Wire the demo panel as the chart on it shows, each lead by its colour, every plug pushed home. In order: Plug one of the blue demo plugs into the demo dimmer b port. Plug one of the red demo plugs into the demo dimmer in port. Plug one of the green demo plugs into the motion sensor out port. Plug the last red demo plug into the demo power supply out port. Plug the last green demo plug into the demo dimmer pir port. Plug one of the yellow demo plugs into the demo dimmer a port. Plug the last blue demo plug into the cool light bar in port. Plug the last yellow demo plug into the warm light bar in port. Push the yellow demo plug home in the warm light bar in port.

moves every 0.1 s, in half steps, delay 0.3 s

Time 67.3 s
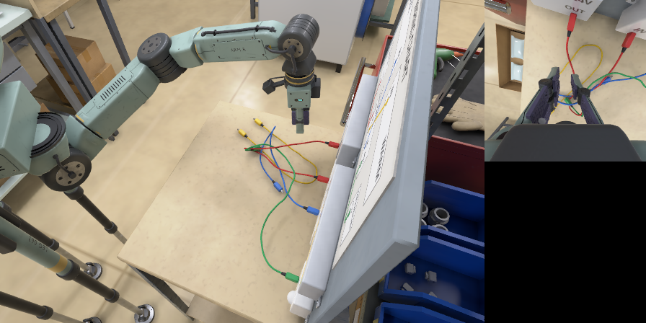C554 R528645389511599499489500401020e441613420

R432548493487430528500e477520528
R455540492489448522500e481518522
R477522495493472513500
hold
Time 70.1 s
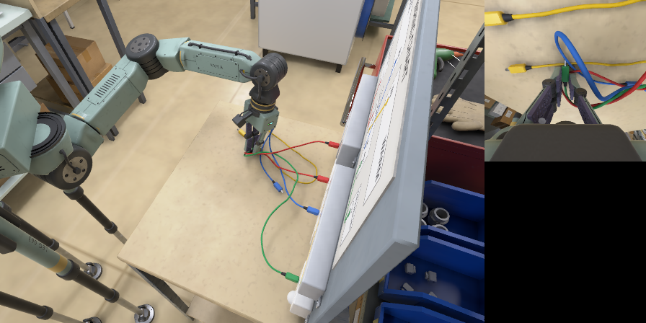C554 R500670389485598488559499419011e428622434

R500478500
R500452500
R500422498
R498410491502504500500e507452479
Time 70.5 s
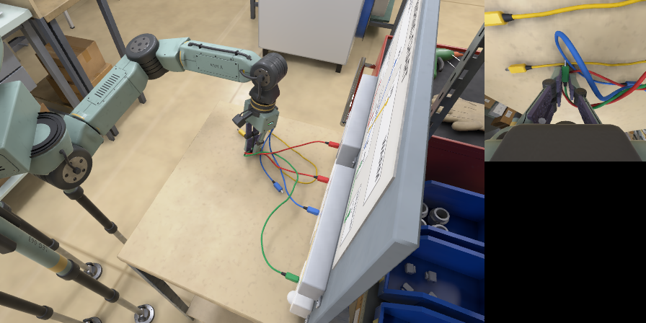C554 R500669389485598488559499419011e428622434

R500424463505520495500e514454473
R502448429509536488500e524464468
R506476403510550482500e532480466
R509492397508552481500e534488467
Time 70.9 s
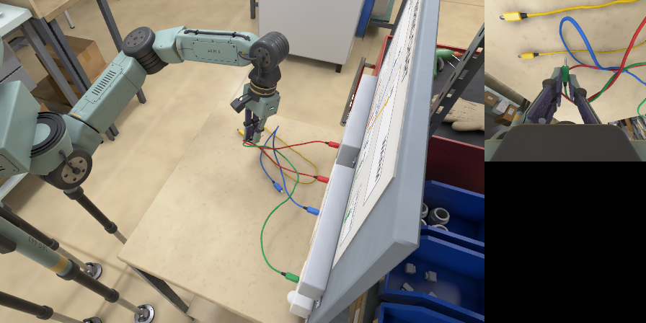C554 R500654388485598489557499418011e429616431

R512504394504554481500e539498466
R517510391503554480500e541502462
R524514395501550480500e544508461
R530518396499548479500e544510459
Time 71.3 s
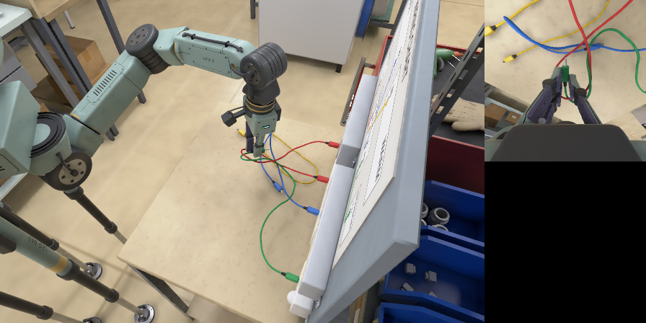C554 R501649368495600499526500404011e435610424

R534522397498546481500e545516457
R535524399496544483500e545522457
R540524405496540483500e543522455
R544524414495536485500e539522456
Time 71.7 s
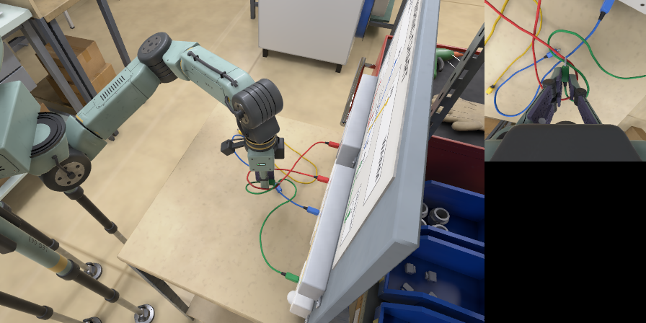C554 R507652347509600499490500400011e444611416

R545520438496522491500e532516460
R541512466
R525506489
R511502498498500498500
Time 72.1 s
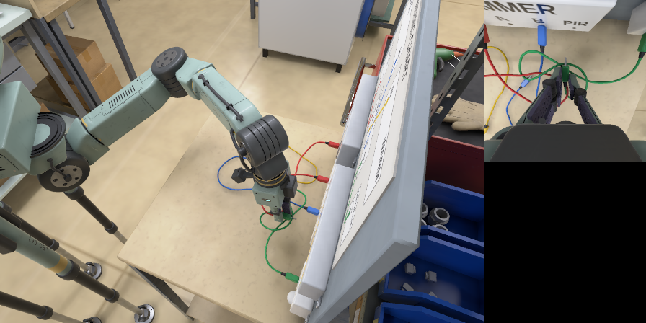C554 R515657328518598493464500407011e453615406

hold
hold
hold
hold
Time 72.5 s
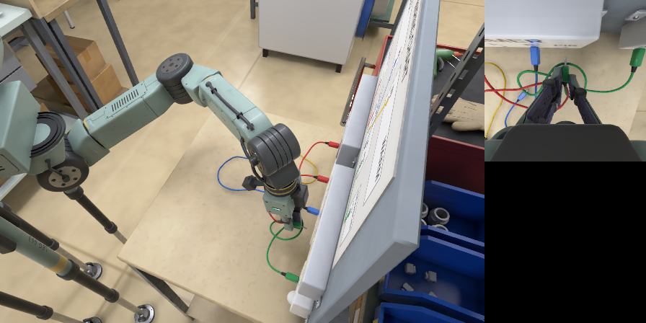C554 R519658325519598492462500407011e456617402

hold
R509502496
R517502489500500502500
R521502488
R519500490500500500500
R516500493501498496500
R514500493
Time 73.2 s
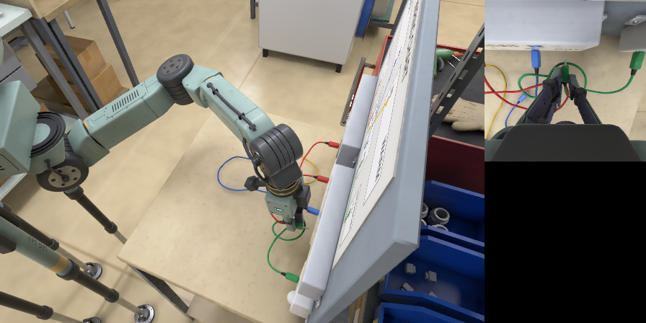C554 R521658324519598492462500407011e457617400

R514498493498500498500
R518498494497500497500
R518500494497500495500
R523500491
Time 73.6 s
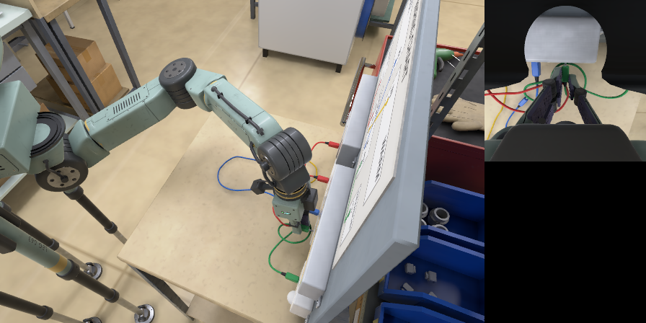C554 R524658323519598493463500407011e459617397

hold
hold
R513502495497500495500
R509500498498500498500
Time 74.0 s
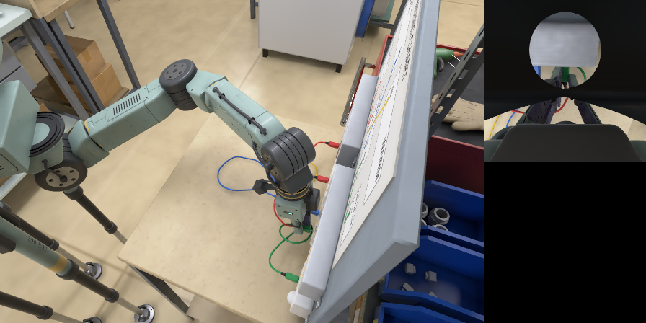C554 R525658323518598493463500407011e459618396

R507500497
hold
hold
hold
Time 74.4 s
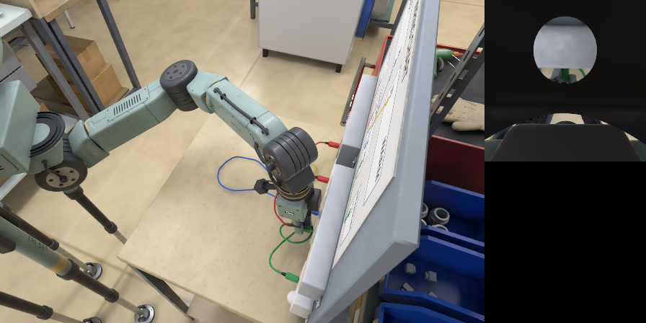C554 R525658323517598493463500407011e460618396

R509500496497498493500
R512500494496498491500
R516500491
R523500489
R525500489
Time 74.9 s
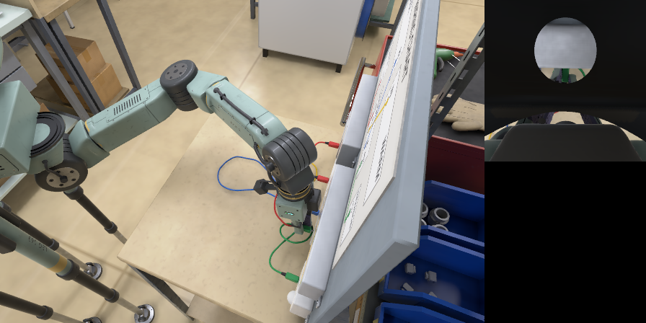C554 R525658323518598493463500407011e459618396

R523500491
R512502494497498495500
R502502498498498498500e494494507
R502502498498500498500
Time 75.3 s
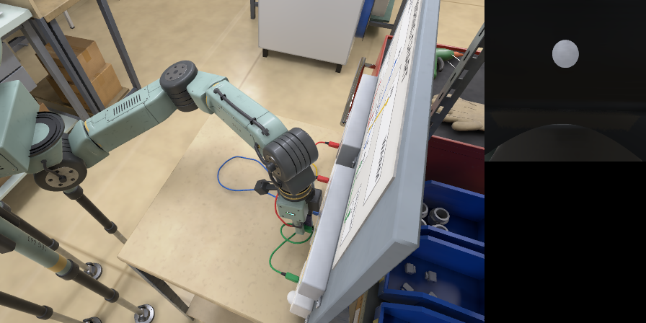C554 R525658322518598493463500407011e460618395

R502502498
hold
hold
R505502497497500495500
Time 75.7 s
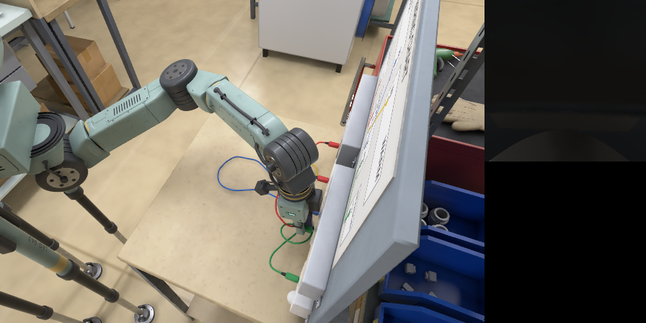C554 R525658322518598493464500407011e459617395

R507502495497500493500
R514502493
R521502490497498495500
R523502491
R520502492
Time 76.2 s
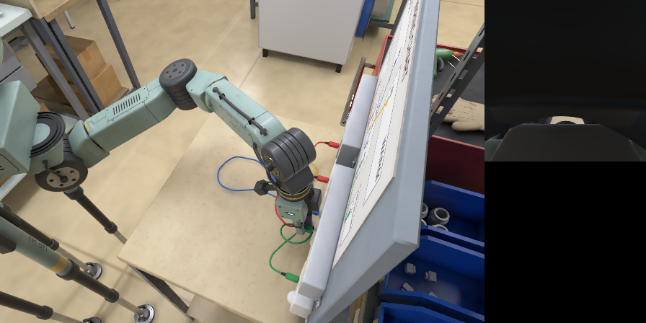C554 R525658322519598493464500407011e459617396

R509502498499500496500
R500500502500500500500
R498500502
hold
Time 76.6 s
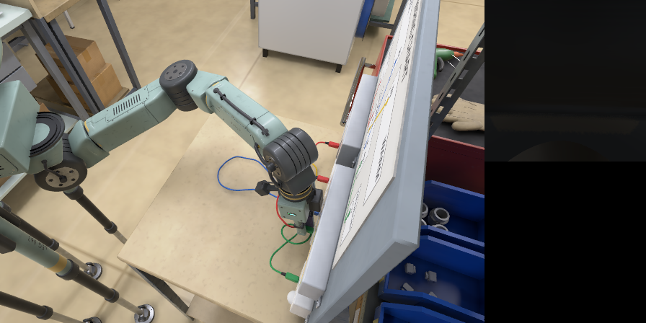C554 R526658322519598492464500407011e460617395

hold
hold
R498500500500500500510
R498500502500500500509
hold
